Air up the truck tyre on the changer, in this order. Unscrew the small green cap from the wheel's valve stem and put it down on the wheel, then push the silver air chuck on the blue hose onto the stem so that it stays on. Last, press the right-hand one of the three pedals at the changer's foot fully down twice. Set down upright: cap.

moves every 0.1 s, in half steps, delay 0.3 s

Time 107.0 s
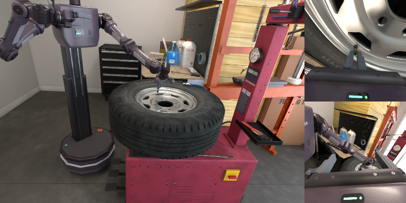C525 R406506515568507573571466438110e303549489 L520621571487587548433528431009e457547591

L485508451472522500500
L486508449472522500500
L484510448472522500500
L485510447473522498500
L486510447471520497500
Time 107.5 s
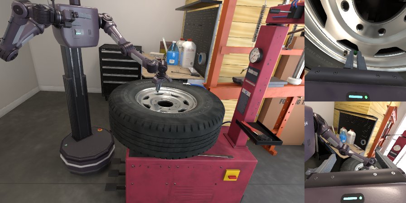C525 R406506515568507573571466438110e303549489 L518622558494595530422514439009e452555593

L486510449473520498500
L486514454478518500500
L488518459483512500500
L492526467490506498500
L492530476
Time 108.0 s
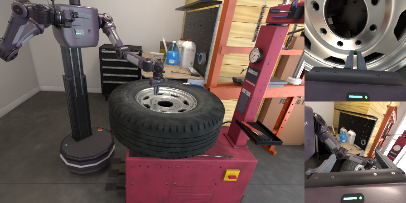C525 R406506515568507573571466438110e303549489 L514625543499600506411502454009e444560591

L494526483
L496522490
L497516497
L497512501
L498508506
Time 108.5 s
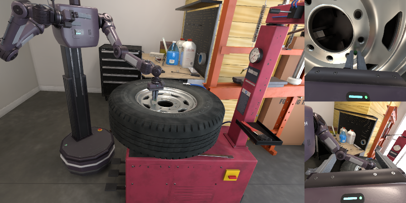C525 R406506515568507573571466438110e303549489 L512633535500600500409500458009e443556586

L498504506
hold
hold
L498504506502500501510
hold
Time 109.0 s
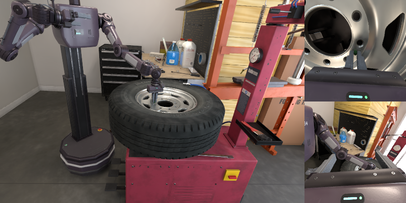C525 R406506515568507573571466438110e303549489 L512635534500600499409500458009e444555585

hold
hold
hold
hold
L494504504
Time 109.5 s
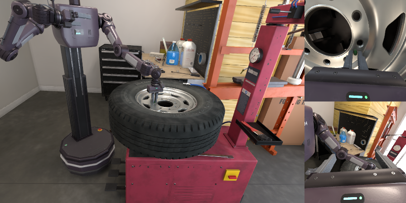C525 R406506515568507573571466438110e303549488 L513635534500600500409500458018e444555585

hold
hold
hold
L494494504499500502534
L494484504
L497462503
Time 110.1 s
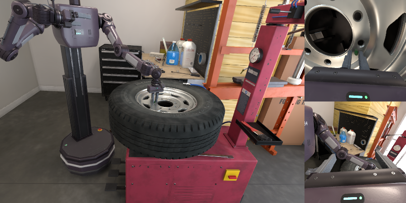C525 R406506515568507573571466438110e303549489 L513635534500600500409500458018e445555585

L499444504
L498438506
L498444506e504504510
L500456504
L500474504
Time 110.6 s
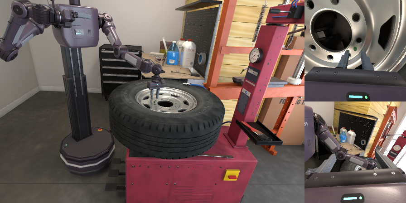C525 R406506515568507573571466438110e303549489 L512625534500600500409500458047e443557587

L499486504
L499494504
hold
hold
hold
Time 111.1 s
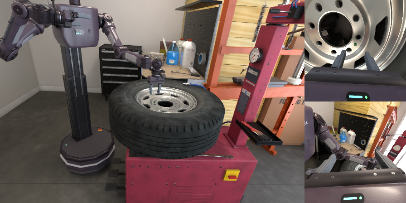C525 R406506515568507573571466438110e303549489 L512618534499600500409499458052e444558589

hold
L503500503
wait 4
L505496504501502496500
L517492505501508492500
L530486505503512486500
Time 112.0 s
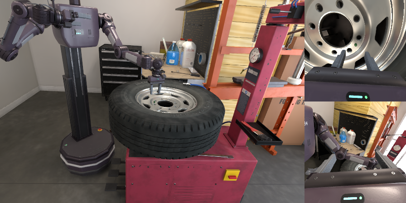C525 R406506515568507573571466438110e303549489 L513618534499600500409499458052e444558588

L542480508506518481500
L553472508508524475500
L564464508510528470500
L575456506513532467500
L582448505517538462500
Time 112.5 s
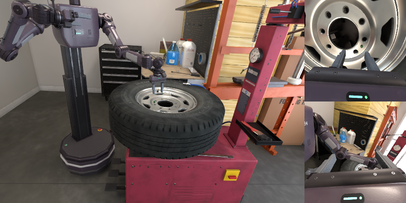C525 R406506515568507573571466438110e303549489 L520615535512599503406512469052e446557590

L587438504521542457500e526480506
L590428501527546455500
L591420498532550452500
L591412493537554450500
L586408489544556449500
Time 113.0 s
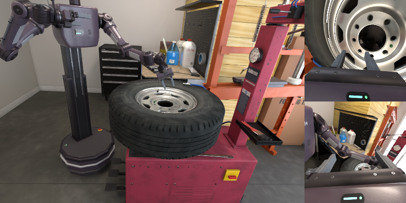C525 R406506515568507573571466438110e303549489 L543601535548587508412548507052e454553593

L579406484550558449500
L569410482557558449500
L558416478561558449500
L548428476567558449500
L539442479572556449500
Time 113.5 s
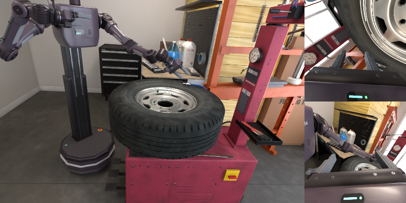C525 R406506515568507573571466438110e303549489 L567577531586552501462562568052e463546601

L532460485577554453500
L525480491582554455500
L519494497588554457500
L514500503597554457500
L512496509602550459500
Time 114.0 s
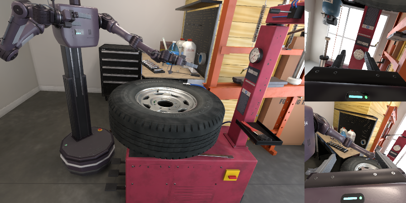C525 R406506515568507573571466438110e303549489 L579562525595516473527502596052e472538611

L509492514604544461500
L506486522598540464500
L506488533592538468500
L506490545587536470500
L506492556585534471500
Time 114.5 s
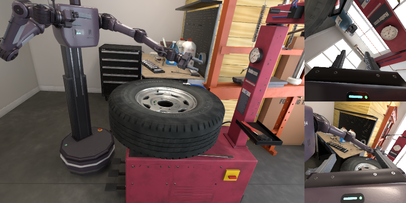C525 R406506515568507573571466438110e303549489 L583561526581522446545417534052e478524622

L507494565581534474500
L504496572577532479500
L501496580571532483500
L497498583565532487500
L495498584562530490500
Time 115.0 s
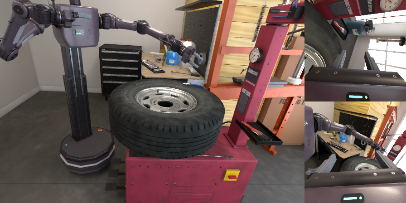C525 R406506515568507573571466438110e303549489 L585560541572546448517415449052e481509629

L494498586557528492500
L491500582551526497500e497482512
L487502581546524499500e497484514
L485500576540524501500
L483498569533520503500
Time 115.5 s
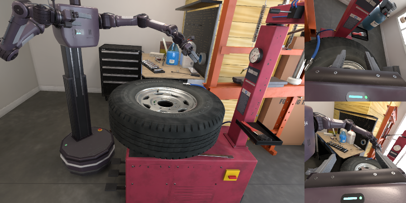C525 R406506515568507573571466438110e303549489 L585560564565566462488459410052e480499636

L483500560529518503500
L485500554525516503500
L485498543520514504500
L486500535516510504500
L490500526512506503500
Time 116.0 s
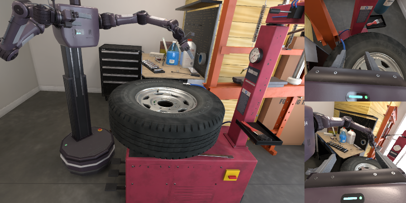C525 R406506515568507573571466438110e303549489 L582561583557578474470490405052e478494642

L493498517506504500500
L493496508502502501500
L495498502
hold
hold
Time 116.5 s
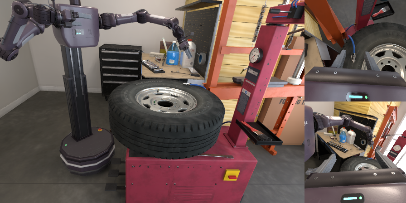C525 R406506515568507573571466438110e303549489 L580561590553582478463500407052e478493643

hold
hold
hold
L494496500
L492496499
hold
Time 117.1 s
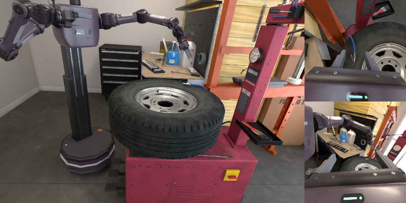C525 R406506515568507573571466438110e303549489 L580561590553582478463500407052e478493643

hold
hold
R496504500 L498502499
R496512500e503512497 L496512500e503514488
R497524501e504526495 L496522500e502528490
R497536501e504536495 L497534501e502540490
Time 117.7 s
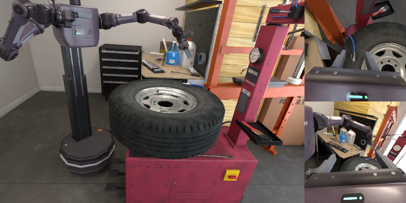C525 R406506515568507573571466438110e303549489 L579561590553582478463500407052e478493643

R496544500e500542500 L497542501e502546490
R496552500e497544503 L497552501e504550491
R496548500e497540501 L496546500e503546493
R497540501e501538498 L495538502e501542492
R496540500e501538498 L496538500e501542492
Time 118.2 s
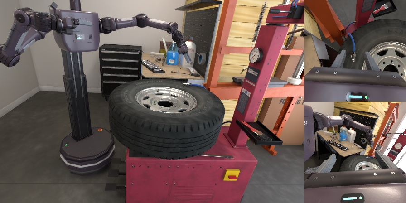C525 R406516515568507573571467438110e303557489 L579570590553582478463500407052e478500643

R496540500e501538496 L496538500e502542490
R497542501e501540498 L497540501e502544490
R497542501e503540499 L497540501e502544490
R496536500e503538497 L497536501e502542490
R496538500e501538496 L496536500e502542490
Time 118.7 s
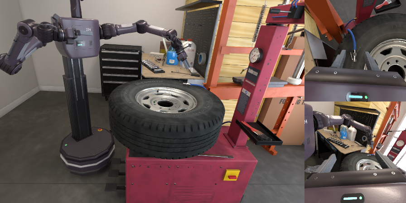C525 R406529515568507573571466438110e302571489 L579584590553582478463500407052e478515643

R495542502e501540496 L496538500e501544492
R497542503e503542499 L496540500e502546490
R497540501e503538497 L497538501e502544490
R497540501e501538496 L497538501e502542490
R496534500e504538495 L497532501e501542492
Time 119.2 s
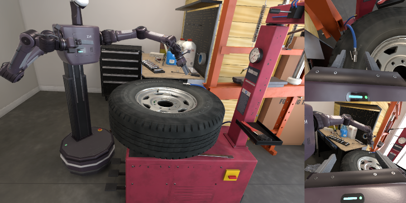C525 R406540516568507573571466438110e303580489 L579594590553582478462500407052e478524643

R496522500e507532492 L496522500e501536492
R496510500e507516494 L497510503
hold
R497500501
L496500500
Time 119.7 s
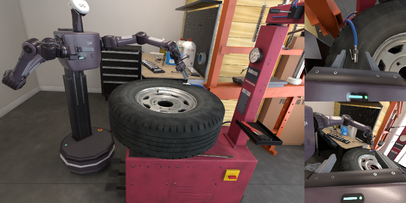C525 R406549515568507573571466438110e303591489 L579603590553582478463500407052e478535643

hold
hold
L501504498
L505512498500498500500
L510524496502494501500e507524471
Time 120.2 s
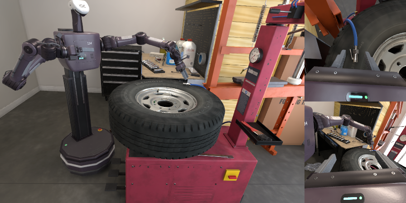C525 R406549516568507573571466438110e304592488 L579603590553582478463500407052e478535643

L516534493500492500500
L515540495500494500500
L512532496
L508522497
L503518499
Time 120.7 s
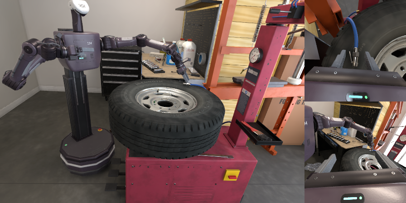C525 R406549515568507573571466438110e304591489 L583611588554582481467500406052e480541636

L500514500
L500510500
hold
hold
hold
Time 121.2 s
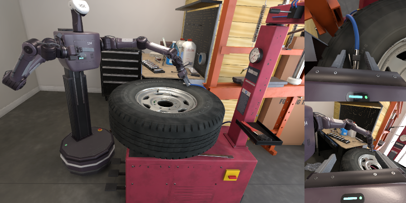C525 R406549516568507573571466438110e303592489 L585616588554582481467500406052e480544633

L497502501500500500497
hold
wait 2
L496500499500500500497
hold
L497500497500500500497
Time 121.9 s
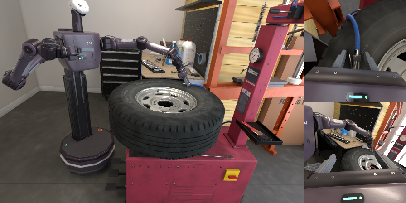C525 R406549516568507573571466438110e304591489 L585616588554582481467500406049e480544633

hold
L495500496500500500497
hold
L496500499497502501497
hold
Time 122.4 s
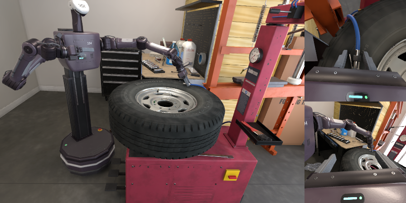C525 R406549516568507573571466438110e304591489 L585616588555582483468501405041e480544632

L497500497498500499497
L495502496500500500500
L495502496500502500497
hold
L495500496497500501497
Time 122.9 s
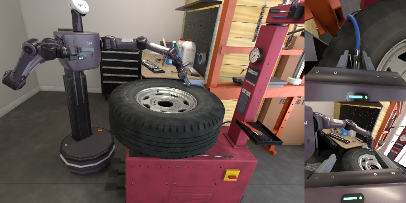C525 R406549516568507573571466438110e303591489 L585616588555582482468501405036e480544632

hold
L494500498
L490500504500500504500
L480498512502500507500
L466496527503498514500
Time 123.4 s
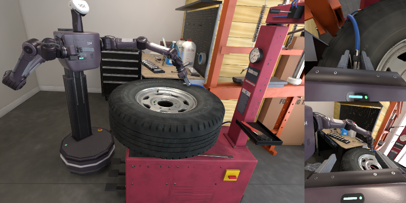C525 R406549515568507573571466438110e304591489 L585616588555582482468500405033e480544633

L452494539505496521500
L444492543508494524500
L443492540507494526500
R494500498 L440496538508494529500
L440498537508494529500
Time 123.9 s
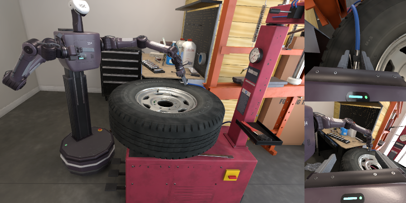C525 R406549516567507573571466438110e303592489 L577616595543589487471500404032e480541636

L440498532508492529500
L439498530508492529500
L440500526508494529500
L444500523507494526500
L457500515505496519500
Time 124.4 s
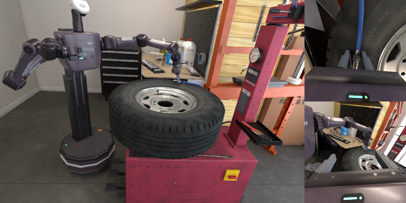C525 R406549515568507573571466438110e303592489 L564616603521598494477499403032e480539635

L470500510504498512500
L481500505
hold
L490498503502500501500
hold
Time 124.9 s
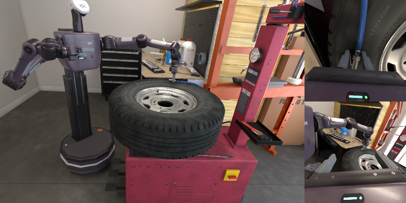C525 R406549515568507573571466438110e303592489 L555617608504600499480500402032e480539628

hold
L493498502500500500490
L491498501500500500490
L489492496500504500490
L485484488498510499500
L481476473495518496490
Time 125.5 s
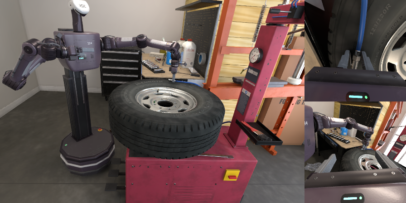C525 R406549515568507573571466438110e303592489 L554617608503600500481500402032e480539627

L475474460494524493490
L470480451492530493490
L468490446492532493490
L469498443490534492490
L470502441490536492500
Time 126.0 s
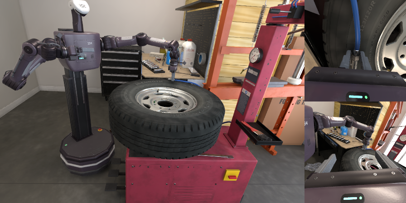C525 R406549515568507573571466438110e303592489 L552613602506600496469498405025e479536634

L468502440490536492500
L468502440490536492500
L467502437490536492500
L466502439490536492500
L466502439488536491500
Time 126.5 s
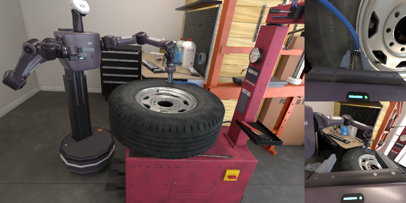C525 R407549516568507573571466438110e303592489 L544614587511598486440495420025e478535642

L467502437488538491500
L467504437490538492500
L466504439490536492500
L468504446490532492500
L471506458491526494500
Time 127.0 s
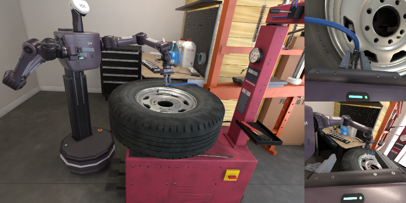C525 R406549516568507573571466438110e303592489 L537616572512596474418495443025e478537643

L474510473494516498500
L476510484496510499500e500496494
L482506491e500496496
L486502492
hold
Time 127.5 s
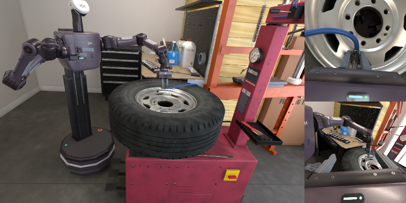C525 R406549515568507573571466438110e303592489 L531619563510594468409496459025e478538643

hold
hold
L475498488498516495500
L459502484497524490500
L467502487497518492500
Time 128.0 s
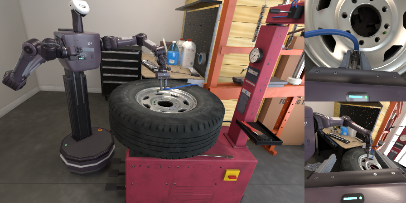C525 R406549516568507573571466438110e304592488 L529621562510594467408496460025e478538644

L481500494
L490498498
L492496499
L491494501494504498500
L490490503490504498500
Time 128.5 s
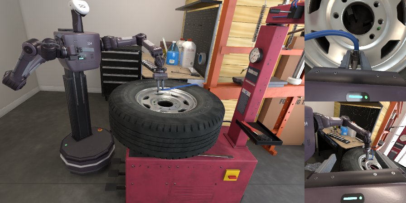C525 R406549515568507573571466438110e304592488 L524622562511593465405500469025e477539647

L492488503483504495500
L492488503475504492500
L492486503471504491500
L492484503470504490500
L492486503467504491500
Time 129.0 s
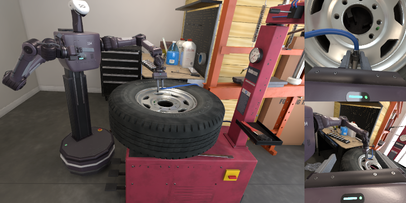C525 R406549515568507573571466438110e304592488 L524621563513589457405499470025e476540653

L491486505467504491500
L491490505471504491500
L491492505473502492500
L492492503475502492500
L492494503480502492500
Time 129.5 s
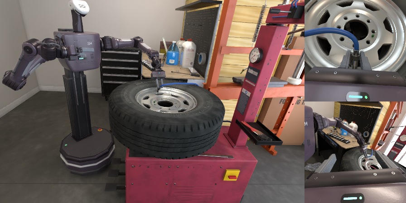C525 R406549516568507573571466438110e304592488 L523618565519572433404498471025e468547670

L493498502483502493500
L494498500485502494500
L494496498
hold
hold
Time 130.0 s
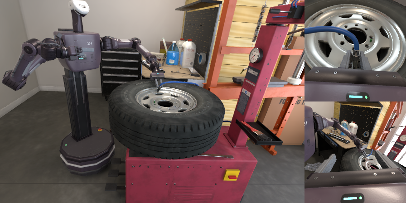C525 R406549516568507573571466438110e304592488 L523618566523555420404498471025e462551678

L494498498495502496500
L495504502
L494508504
L491514505502502501500
L493522508506502502500
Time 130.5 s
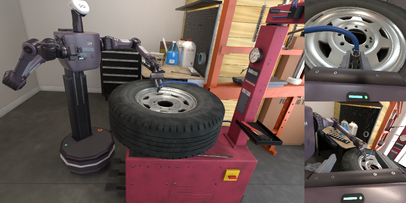C525 R406549515568507573571466438110e304592488 L523618567524553418404498471025e461552679

L492528510
L491528512506502502500
hold
L491526512
hold
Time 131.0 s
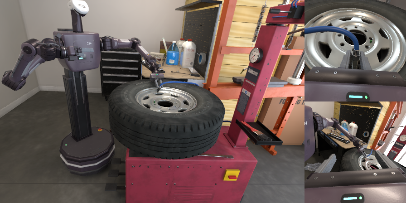C525 R406549515568507573571466438110e304592488 L523618566524552418404499472025e462552678

hold
L492518510504500501500
L493510506502500501500
L492502503499502502500
L494494500497502501500
R497498503 L495488496
L495482491
